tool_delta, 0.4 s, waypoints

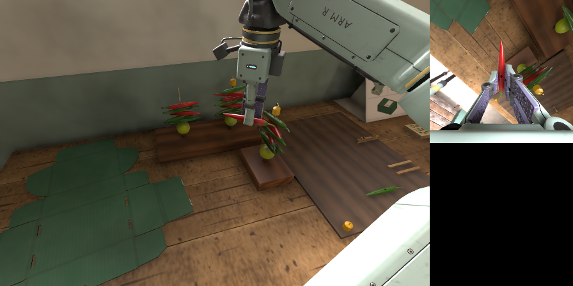R 78 253 392, 0 100 -1, 39 1 92, 12. Base. Camera 1356, 0 65 76, 100 0 0

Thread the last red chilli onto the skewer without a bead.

R601562490499500469497 B500500500
